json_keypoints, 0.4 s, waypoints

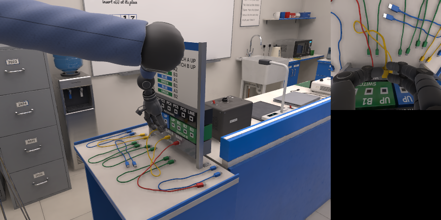R 795 -137 967, 26 9 -96, 3 99 10, 6, tips 0 -17 159, 15 10 161, -15 14 160. Base. Camera 182 -1051 1464, 55 76 -34, 80 -59 -2
{"arm": {"points": [764.1, -148.1, 1081.9, 795.2, -150.3, 965.3, 795.8, -124.2, 967.9], "thumb": [0.0, -16.7, 159.0], "index": [15.2, 9.7, 161.0], "middle": [-15.2, 14.3, 160.3]}, "base": [0.0, 0.0, 0.000]}

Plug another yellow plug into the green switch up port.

{"arm": {"points": [795.8, -145.4, 1076.9, 827.8, -144.2, 960.8, 828.5, -124.3, 962.9], "thumb": [0.0, 0.3, 148.5], "index": [15.2, -5.3, 152.0], "middle": [-15.2, -0.2, 152.3]}}
